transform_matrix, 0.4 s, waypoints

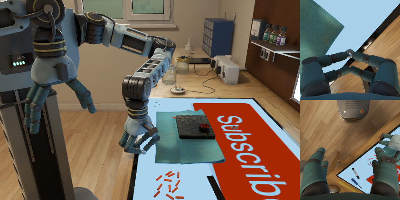R 403 -49 219, 0 0 -100, 0 100 0, 112, tips 19 -66 131, 19 66 131, -19 66 131, -19 -66 131. L 401 174 6, 1 0 -100, -15 -99 0, 8, tips 19 12 108, 19 -12 108, -19 -7 108, -19 6 108. Camera 877 -216 449, -68 62 -39, 68 73 -1
right matrix: -1.000 -0.001 -0.001 0.403 -0.001 1.000 -0.002 -0.049 0.001 -0.002 -1.000 0.219; gripper: 0.112; thumb: 0.019 -0.066 0.131; index: 0.019 0.066 0.131; middle: -0.019 0.066 0.131; ring: -0.019 -0.066 0.131
left matrix: 0.989 -0.145 0.005 0.401 -0.145 -0.989 0.003 0.174 0.005 -0.004 -1.000 0.006; gripper: 0.008; thumb: 0.019 0.012 0.108; index: 0.019 -0.012 0.108; middle: -0.019 -0.007 0.108; ring: -0.019 0.006 0.108

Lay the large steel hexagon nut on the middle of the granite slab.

right matrix: -1.000 -0.001 -0.001 0.402 -0.001 1.000 -0.002 -0.049 0.001 -0.002 -1.000 0.220
left matrix: 0.989 -0.145 -0.002 0.401 -0.145 -0.989 -0.002 0.226 -0.002 0.002 -1.000 0.037; gripper: 0.000; thumb: 0.019 0.011 0.107; index: 0.019 -0.009 0.106; middle: -0.019 -0.005 0.106; ring: -0.019 0.002 0.106
